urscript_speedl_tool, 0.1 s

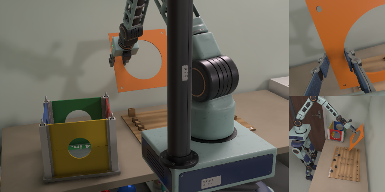R -121 405 1587, -24 61 76, 95 0 31, 42. Base. Camera 696, -1 33 94, 100 2 0

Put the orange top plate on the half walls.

speedl(in_tool([-0.048, -0.118, -0.132, -0.36, -0.96, 0.45]), a=5)
rq_move(196)
set_base([0.000, 0.000, 0.00])
